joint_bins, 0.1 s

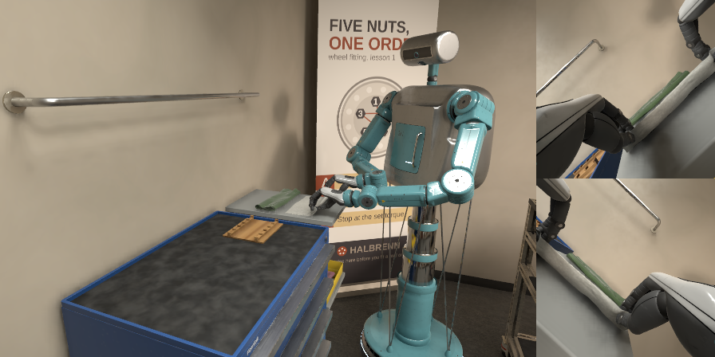R joints 33 12 -86 96 -43 -115 100, 414 -105 989, 55 -36 -76, 63 -41 65, 0, tips 13 41 123, 18 53 125, 5 52 125. L joints 29 29 -53 84 55 -3 -16, 535 56 988, 49 -44 -75, -56 50 -66, 0, tips 15 -44 123, 22 -55 125, 4 -52 124. Torso joints 469. Base. Camera 1006 1283 1439, -22 -94 -24, -97 23 -1

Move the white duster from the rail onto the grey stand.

125 127 130 127 125 130 127 1 128 128 128 128 128 128 128 128 128 127 128 128 128 128 130 128 0 128 128 128 128 128 128 128 128 128 128 128 128 128
